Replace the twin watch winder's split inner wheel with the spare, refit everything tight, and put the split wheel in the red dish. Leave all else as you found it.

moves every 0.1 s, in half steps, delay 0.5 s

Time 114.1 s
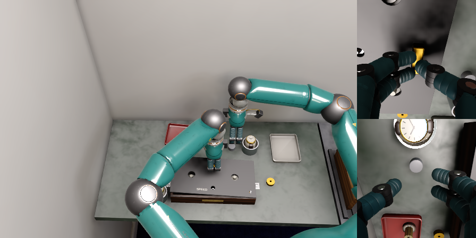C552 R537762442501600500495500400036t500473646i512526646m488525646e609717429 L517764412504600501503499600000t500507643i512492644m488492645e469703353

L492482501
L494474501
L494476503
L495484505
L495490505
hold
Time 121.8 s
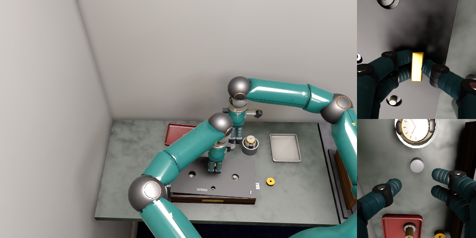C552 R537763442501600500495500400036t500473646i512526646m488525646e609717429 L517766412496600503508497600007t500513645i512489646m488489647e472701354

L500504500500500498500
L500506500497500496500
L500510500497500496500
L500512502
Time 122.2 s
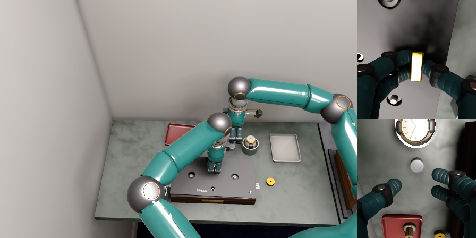C552 R537763442501600500495500400036t500473646i512526646m488525646e609717429 L517766411497600502505498600007t500513644i512489647m488489647e471701353

L500512502500500498500i500530482m500532481
L500510500
L500508500500500498500
hold
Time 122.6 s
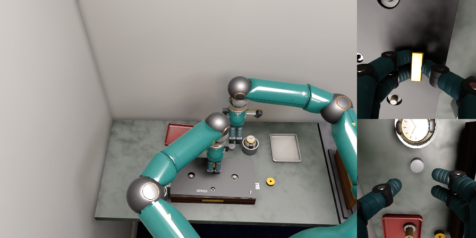C552 R537763442501600500495500400036t500473646i512526646m488525646e609717429 L516767411498600501505499600007t500513644i512489647m488489647e470702353

L500504500
hold
hold
R500514500t500503499i500499500m500499500
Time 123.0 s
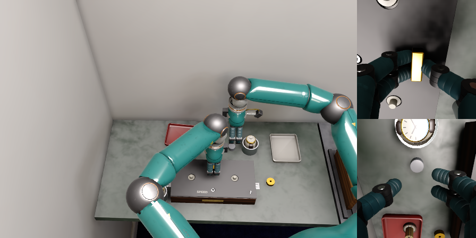C552 R537763442501600500495500400036t500473646i512526646m488525646e609717429 L517769412500600500505500600007t500513644i512489646m488489647e470703354

R500532500500500502500t500507498i500495499m500495499
R500550502t500503500i500498500m500498500
R498558502t500507499i500495499m500495499e503520506
R498558502t500497501i500501501m500501501
R498552500
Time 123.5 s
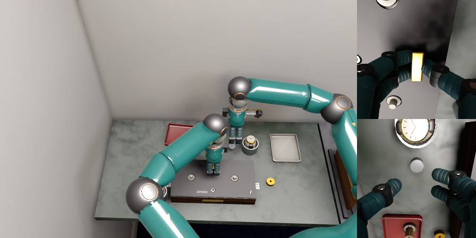C552 R537763442501600500495500400036t500473646i512526646m488525646e609717429 L516769411501600500505500600007t500513644i512489646m488489647e470703354

R500540500
R500524500
R500510500m500501500
hold
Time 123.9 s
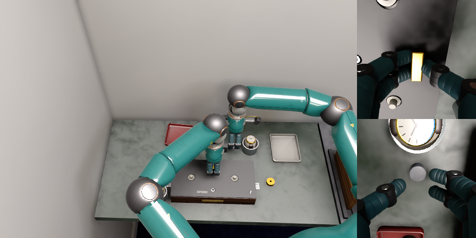C552 R537774442500600500495500400025t500480645i512522646m488522646e610721431 L516769412501600500505500600007t500513644i512489646m488489647e470703354

R500500502
hold
hold
hold
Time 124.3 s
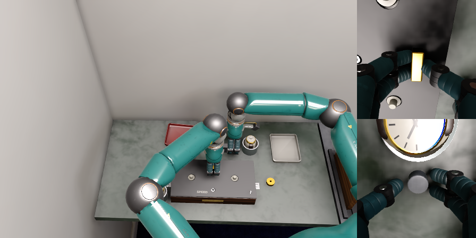C552 R537781442500600500495500400032t500475645i512524647m488523647e611725431 L516769411501600500505500600007t500513644i512489646m488489647e470703354

Rt500505500i500494500m500494500 Lt500481491i500516493m500517492
Lt500499500i500501500m500501500
Rt500505500i500494500m500494500 Lt500501500i500499500m500499500
Rt500505500i500494500m500494500 Lt500502500i500498500m500498500
Rt500505500i500494500m500494500 Lt500503500i500497500m500497500
Rt500500499i500497500m500499500 Lt500508500i500491500m500489500
Rt500505498i500496498m500495498 Lt500511500i500487500m500485500
Rt500511496i500493497m500492497 Li500486500m500485500
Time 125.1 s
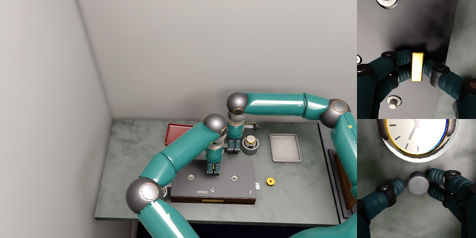C552 R537781443500600500495500400025t500479645i512520647m488520647e611725431 L516769411501600500505500600009t500514645i512488647m488488647e470703354

Rt500515495i500491496m500489496 Lt500507500i500489500m500489500
Lt500505500i500492500m500493500
R498492498i500491497m500489496 L500494500t500499500i500500501m500501500
R498474498 L500476500t500492498i500507499m500507499
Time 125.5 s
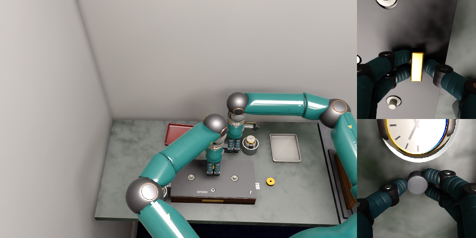C552 R537781443500600500495500400020t500480646i512516648m488517648e611725431 L517769412501600500505500600017t500519645i512485646m488485646e470703354

R497454492 L496458503500486500500t500486497i500512498m500512498
R491440481 L485452508500460500500t500488497i500511498m500510498
R483438464 L466458519500436500500t500503502i500499501m500499501
R477444447e478464487 L442474534500424502500t500509503i500494502m500495502
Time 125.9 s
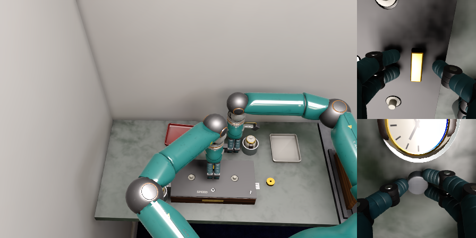C552 R537781443500600500495500400017t500482645i512515647m488517647e611725431 L516769412501600500505500600040t500529645i512472646m488471646e470703354

R469456432 L423488544500420502500
R463466418 L416496549500418500500e505502507
R458476409 L416504549500418500500i500499500e508506513
R457486407 L423512546500420502500e512508517
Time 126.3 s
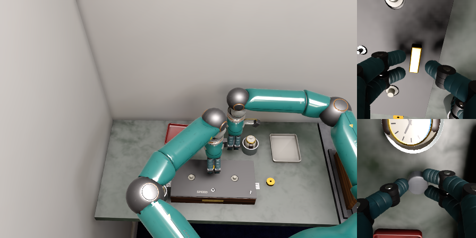C552 R536772441500600500495500400017t500482645i512515647m488517647e609721431 L515762413501600500492500600019t500517642i512481645m488481645e470700353

R460494410 L436522537500418502500e509516519
R463500418 L453528528500418502500e506518515
R468502428 L472532518500428500500e504514512
R472504439 L487528508500444500500
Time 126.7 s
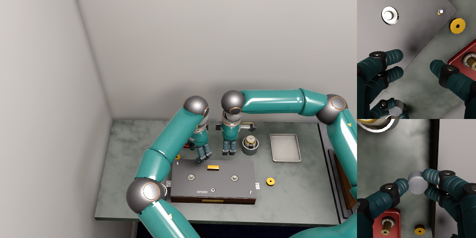C552 R529762427500600500495500400017t500482645i512515647m488517647e603715428 L500758421500600500438500578032t500525645i512476647m488476646e471700352

R477504451 L496518503500464502500
R483504462
R486502474500502500500
R492502483
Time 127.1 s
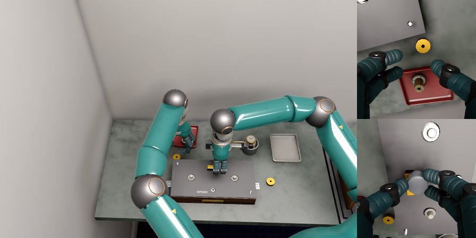C552 R520760408500600500495500400017t500482645i512515647m488517647e593712423 L487762429500600499404500529033t500526645i512476647m488476646e473703356

R497500490
R499500496
hold
hold
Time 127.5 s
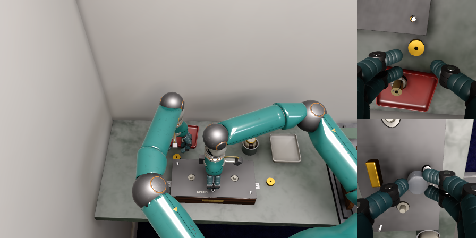C552 R515761397499600500495500400017t500482645i512515647m488517647e586712419 L485767430499600499400499500033t500526645i512476647m488476646e473704357

R506504499496500499500
R512506498494500499500
R510510499496500499500
R504512499
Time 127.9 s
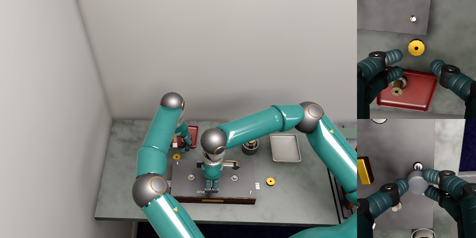C552 R514761394500600500495500400017t500482645i512515647m488517647e584712418 L485766430499600499400499501033t500526645i512476647m488476646e473704357

R502514500m500488495
R500514500
R500512500
R500512500
R500514500
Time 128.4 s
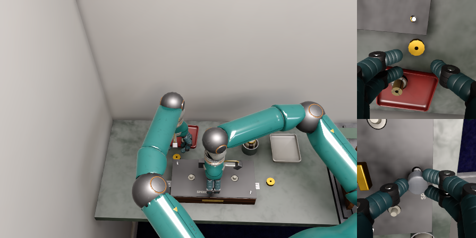C552 R516763394500600497495497400016t500482645i512514646m488517647e585713419 L485766430499600499400499501033t500526645i512476647m488476646e473704357

R500518500i500494498m500487495
R500518500
hold
hold
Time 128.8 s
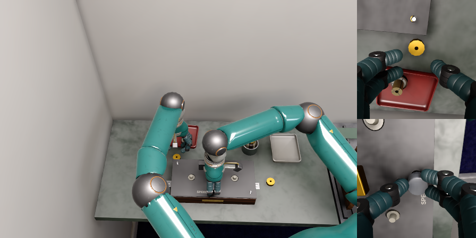C552 R516765394501600497495497400016t500482645i512513646m488517647e585714420 L485766430499600499400499501033t500526645i512476647m488476646e473704357

R502512500
R504508499
hold
R500508498
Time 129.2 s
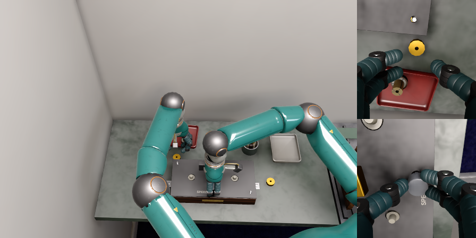C552 R516766394500600498495498400015t500483645i512513645m488517646e585715420 L485766430499600500400499501033t500526645i512476647m488476646e473704357

hold
R498508498
R498508500
R498508500
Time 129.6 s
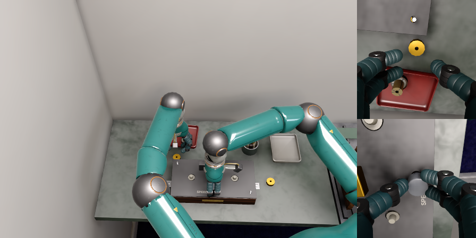C552 R516766394500600497494497400016t500483645i512513646m488517646e585715420 L485767430499600499400499501033t500526645i512476647m488476646e473704357

Rt500513495i500495499m500487496
hold
hold
hold
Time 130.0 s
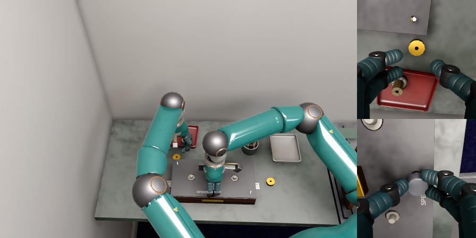C552 R516766394500600498494498400016t500482645i512513646m488517646e585715420 L485766430499600499400499501033t500526645i512476647m488476646e473704357

hold
R500508502
R501508504
hold
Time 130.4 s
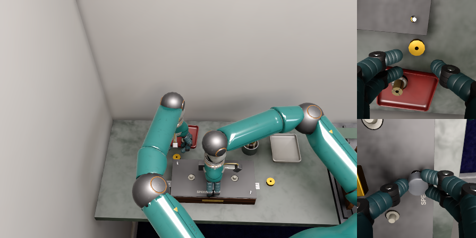C552 R515766394500600497495497400016t500483645i512513646m488517647e585715420 L485766430499600499400499501033t500526645i512476647m488476646e473704357

R502508502
R504508501
R504508499
hold
hold
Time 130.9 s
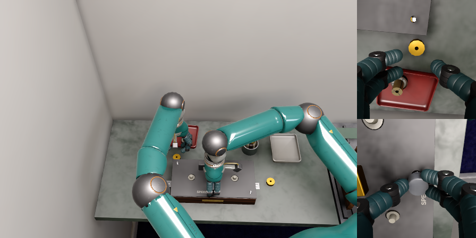C552 R516766394500600497495497400016t500483645i512513646m488518647e585715420 L485766430499600499400499501033t500526645i512476647m488476646e473704357

Re502496500
R504508499
R502508498
R499508496
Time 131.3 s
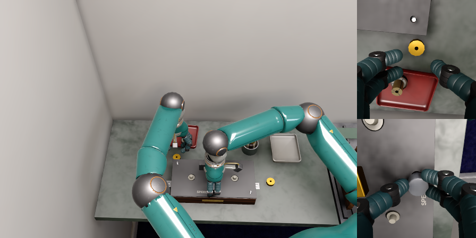C552 R516766394500600497495497400016t500483645i512513646m488518647e586715420 L485766430499600499400499501033t500526645i512476647m488476646e473704357

R497508496
R496508497
R496508501
R497508504
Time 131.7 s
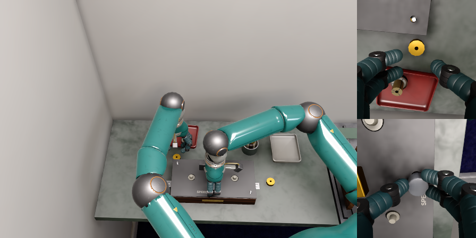C552 R516766394500600497495497400016t500483645i512513646m488518647e586714420 L485766430499600499400499501033t500526645i512476647m488476646e473704357

hold
Rm500485494
hold
hold
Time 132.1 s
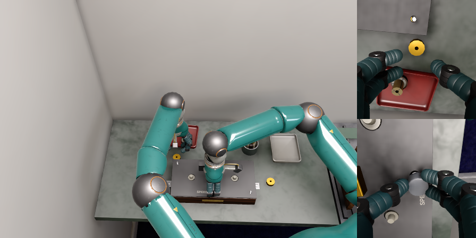C552 R515766393500600497495497400016t500483645i512513646m488518647e585714420 L485766430499600499400499501033t500526645i512476647m488476646e473704357

hold
R499508504
R499508506
R501508508
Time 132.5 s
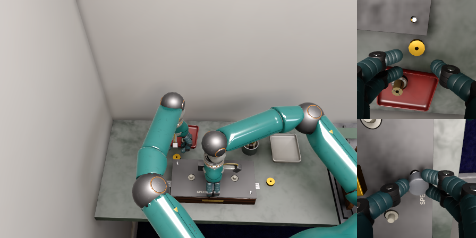C552 R515766393500600497495497400016t500483645i512514646m488518647e585714419 L485766430499600500400499501033t500526645i512476647m488476646e473704357

R503508508
R505508505500500500500
R506508501
hold
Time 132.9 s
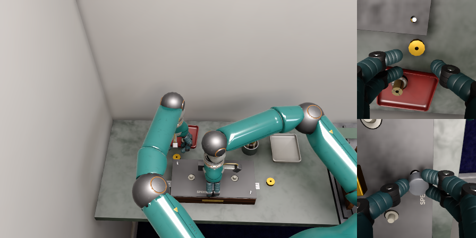C552 R515766393501600497495497400016t500483645i512514646m488518647e585714419 L485766430499600500400499501033t500526645i512476647m488476646e473704357

R504508497m500486495
hold
hold
R500496500
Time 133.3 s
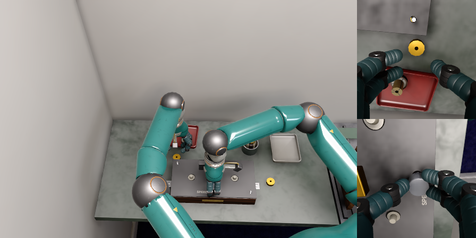C552 R516766394500600497495497400016t500484645i512514646m488518647e586714420 L485766430499600499400499501033t500526645i512476647m488476646e473704357

R496484501
R492478499
R492480499
R492486501
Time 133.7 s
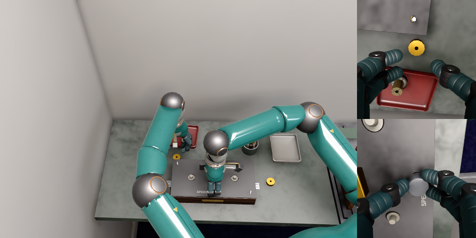C552 R516766394500600497495497400016t500483645i512514646m488518646e586714420 L485766430499600499400499501033t500526645i512476647m488476646e473704357

R490490501
hold
hold
hold
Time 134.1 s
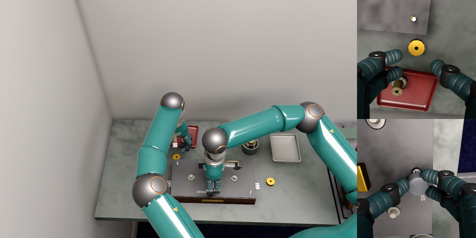C552 R515763394500600497495497400016t500483645i512514647m488518646e585713419 L485766430499600499400499501033t500526645i512476647m488476646e473704357

R510504499
R518508500502500502500
R514512500
R506514501
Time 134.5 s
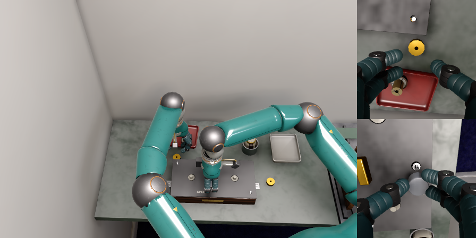C552 R514761394501600497495497400016t500483645i512514647m488518646e584712418 L485766430499600499400499501033t500526645i512476647m488476646e473704357

R500514500
R500514500
R500514500
R500514500
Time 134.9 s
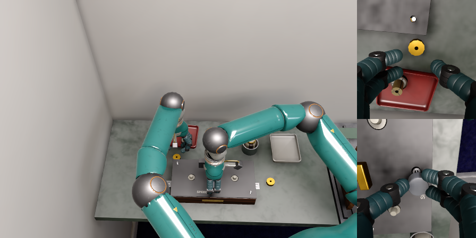C552 R516762394500600498495498400016t500483645i512514647m488518646e586713420 L485766430499600499400499501033t500526645i512476647m488476646e473704357

R500514500e502502502
R500514500e502502502
R500508500e500500500
hold
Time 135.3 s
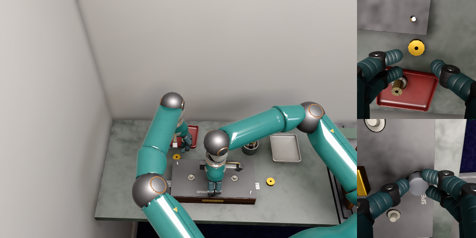C552 R516765394500600498495498400016t500483645i512514647m488518646e586714420 L485766430499600499400499501033t500526645i512476647m488476646e473704357

hold
hold
Rt500506498i500497499m500492498
Rt500499500i500499500m500499500
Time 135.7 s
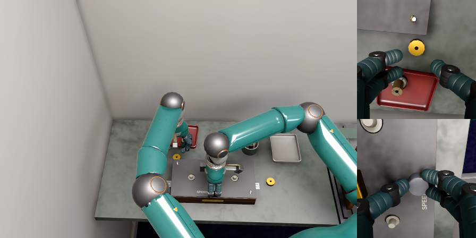C552 R516768394500600498495498400016t500483645i512514647m488518646e586715420 L485766430499600499400499501033t500526645i512476647m488476646e473704357

Rt500499500i500502500m500501500
R498500500t500498500i500503500m500503500
R498494500502500500500t500497500i500504500m500504500
R496486499504500499500t500496500i500505500m500504500
R495480491m500502500
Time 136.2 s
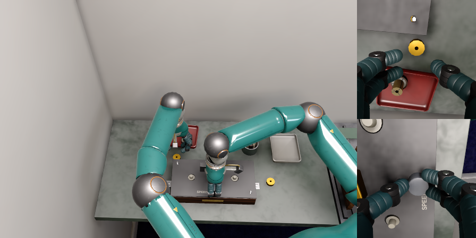C552 R516768394500600498495498400017t500482645i512514647m488518647e586715420 L485766430499600499400499501033t500526645i512476647m488476646e473704357

R498480482i500505500
R501488474i500503500
R500500470
R499508480
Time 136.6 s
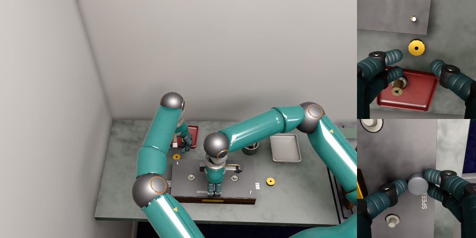C552 R516767394500600499495499400023t500479645i512517647m488522647e586715420 L485767430499600499400499501033t500526645i512476647m488476646e473704357

R499512492
R500518498
R500522498
R500528498t500499501
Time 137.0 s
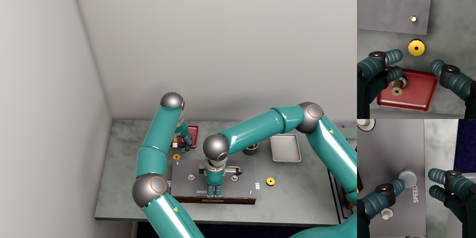C552 R516764389500600500495500400029t500477645i512522647m488523647e584712418 L485766430499600499400499501033t500526645i512476647m488476646e473704357

R500534498 L498502500
R500536498
Rt500498503
R500524498
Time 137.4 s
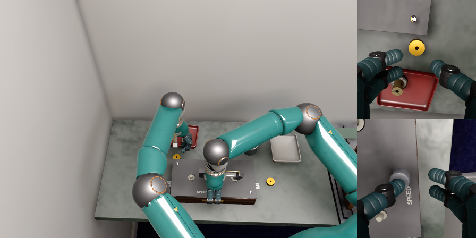C552 R515765388499600501495501400028t500477645i512522647m488523647e583713418 L485766430499600499400499501033t500526645i512476647m488476646e473704357

R500512498t500497504
R500502500e502500502
R499492506e506492501
R500486518496500501500
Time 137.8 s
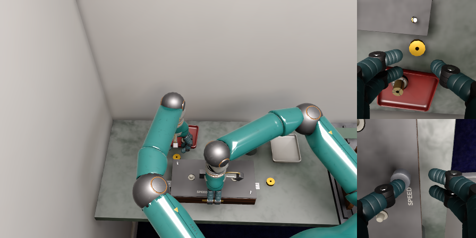C552 R515765388499600503494503400028t500478643i512522647m488523647e583713418 L485766430499600500400499501033t500526645i512476647m488476646e473704357

R502484528t500500499
R502490528
R501494522
R500498512t500501499
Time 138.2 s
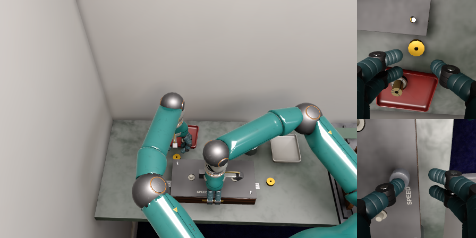C552 R515764388500600501495501400030t500476647i512522647m488523647e583712417 L485767430499600499400499501033t500526645i512476647m488476646e473704357

hold
hold
hold
R508486501t500498500i500502500m500502500
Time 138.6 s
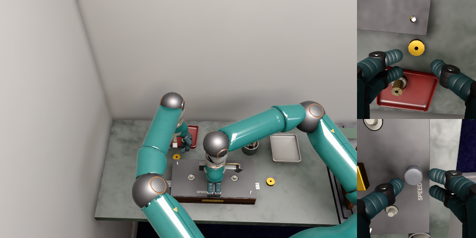C552 R516762393500600500495500400030t500476646i512522647m488523647e585711419 L485766430499600499400499501033t500526645i512476647m488476646e473704357

R519474504
R544474510500498500500t500498500i500502500
R569484517
R590492522500498500500e583494533
R598500525e593496532
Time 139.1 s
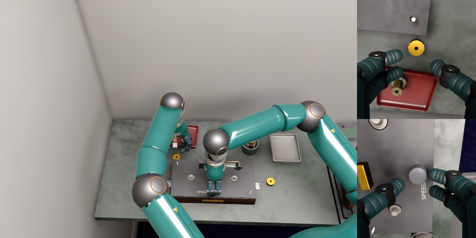C552 R516762394500600500495500400029t500477645i512522647m488523647e585712419 L485766430499600499400499501033t500526645i512476647m488476646e473704357

R600504523
R600508523500498500500
R598518523
R594528522498498498500
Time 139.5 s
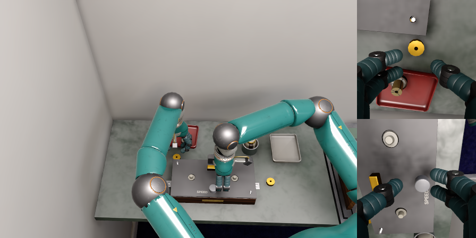C552 R524757396500600500496500400033t500475646i512524647m488525647e593710422 L485767430499600499400499501033t500526645i512476647m488476646e473704357

R579542518e583520505
R563552516500498498500e569518501
R542556511
R523552505
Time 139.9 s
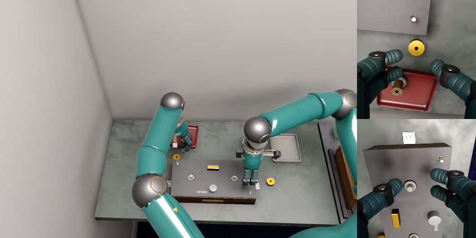C552 R546758401499600501497500400033t500474646i512524647m488525647e615710429 L485767430499600500400499501033t500526645i512476647m488476646e473704357

R508540503500498500500
R502526502
R500514500
hold
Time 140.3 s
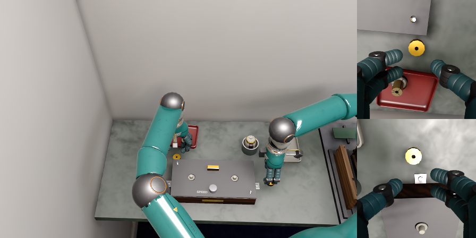C552 R564768405499600500498500400033t500474646i512524647m488525647e635716430 L485766430499600499400499501033t500526645i512476647m488476646e473704357

R500500500
hold
R500502500 L500502500
R500514500 L500512500
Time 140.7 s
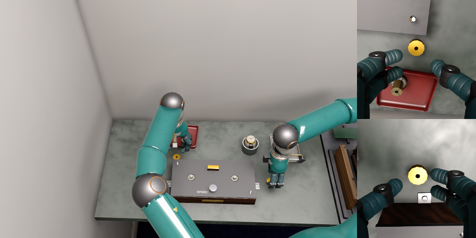C552 R566775405500600500499500400033t500474646i512524647m488525647e637720431 L485767430499600499400499501033t500526645i512476647m488476646e473704357

R498526500 L498526500
R498526500 L498542500
R500522500500500498500 L498550498502498498500
L498548498
R500504500 L498544498
